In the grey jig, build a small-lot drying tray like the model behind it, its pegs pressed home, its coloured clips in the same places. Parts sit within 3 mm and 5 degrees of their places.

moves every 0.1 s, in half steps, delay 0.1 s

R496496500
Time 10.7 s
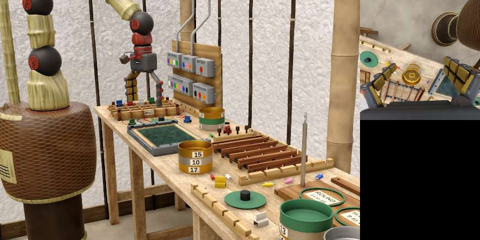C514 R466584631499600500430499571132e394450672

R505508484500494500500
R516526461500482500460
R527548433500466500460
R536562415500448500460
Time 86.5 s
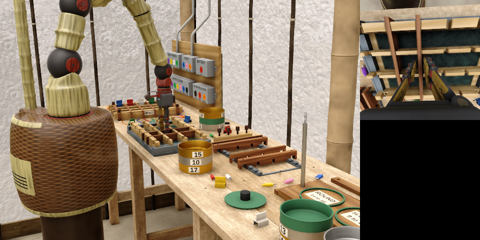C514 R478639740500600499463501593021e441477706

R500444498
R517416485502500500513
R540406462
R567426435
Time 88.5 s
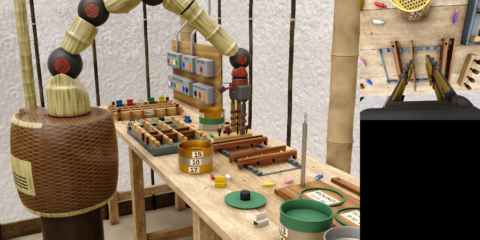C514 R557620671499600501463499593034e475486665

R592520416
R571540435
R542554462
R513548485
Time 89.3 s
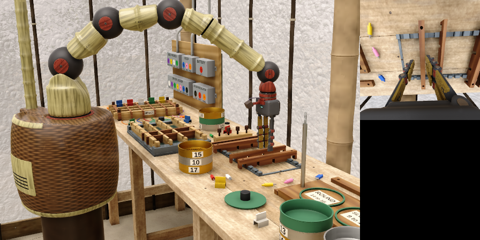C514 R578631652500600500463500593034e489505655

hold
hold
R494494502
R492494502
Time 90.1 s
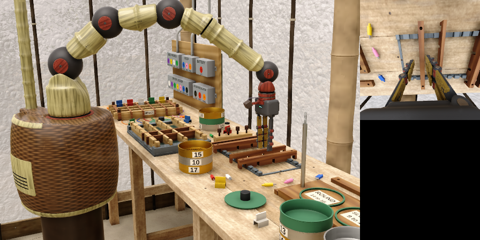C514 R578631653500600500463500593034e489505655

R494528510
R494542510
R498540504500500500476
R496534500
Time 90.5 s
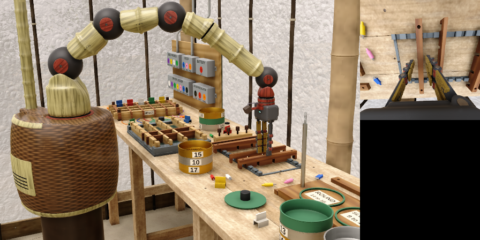C514 R577638654499600500463500593034e490508656

R496526500
R496510500500500498500
R498500500
hold
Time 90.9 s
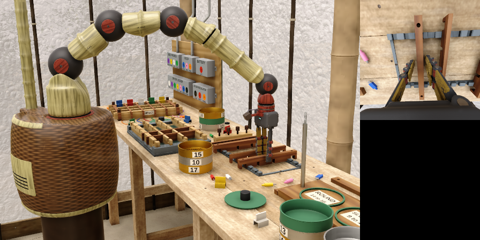C514 R577643654500600500463500593031e491512656

hold
hold
hold
hold
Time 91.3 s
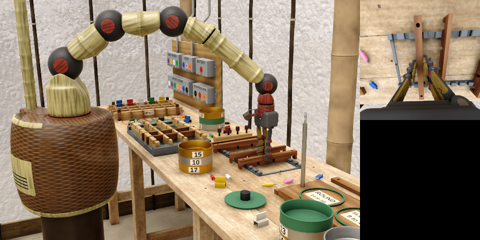C514 R577643654500600500463500593017e491512656

hold
hold
R496494498
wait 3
R498458500
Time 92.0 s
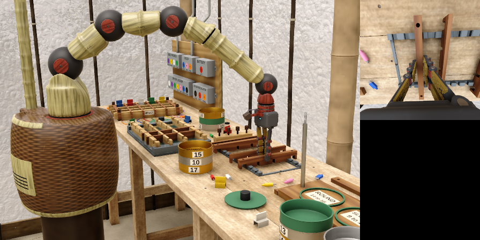C514 R577643654500600501463499593017e491512656

R496420500
R490380506
R469374517
R440396537
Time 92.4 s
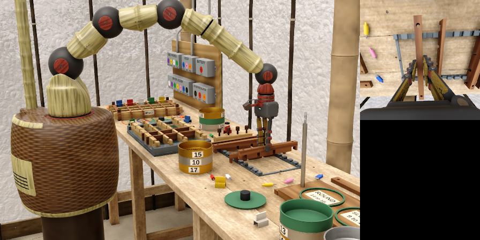C514 R577631654500600500463500593017e487503656

R407434558
R385472573
R381488577
R379498577
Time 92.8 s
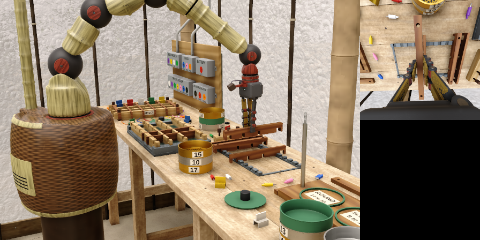C514 R558616666501600500463500593017e471481663

R379498577
R379496577
R379496577
R379498575
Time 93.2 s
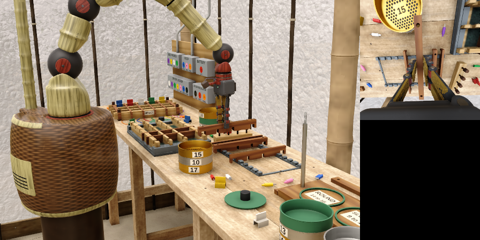C514 R534616681501600500463501593017e458471671

R379498577
R379498577
R379498577
R381508575
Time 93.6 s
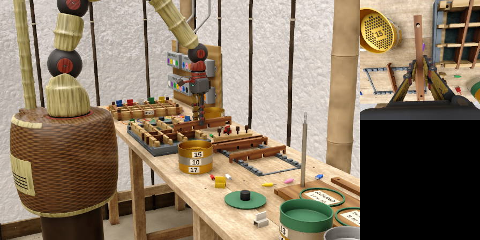C514 R514616695501600499463501593017e448466676

R391520569
R422540549
R459552526
R486540507
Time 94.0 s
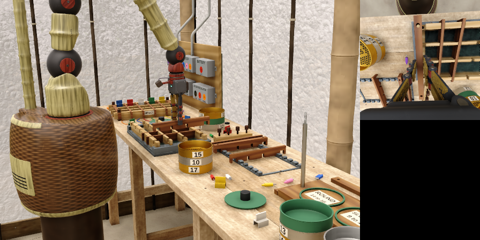C514 R492621708500600499463501593017e441465684

hold
hold
hold
R496496500
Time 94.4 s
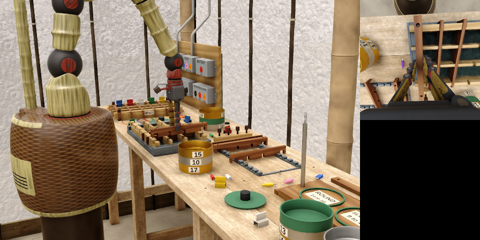C514 R491625709500600500463500593017e442466684

R498502502
R498510502
R498518502
R498528500
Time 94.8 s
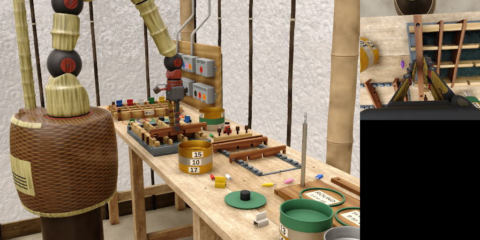C514 R491627709500600500463500593017e443468685

R498532500
R498530498
R496522500
R496514502
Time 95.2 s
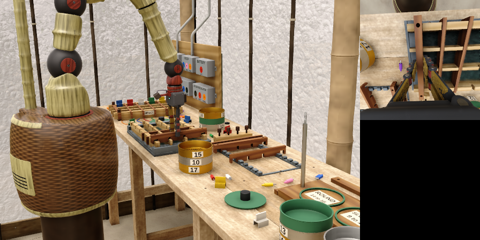C514 R491633709500600500463500593017e447472687

R496512502
R496522498
R496522498
hold
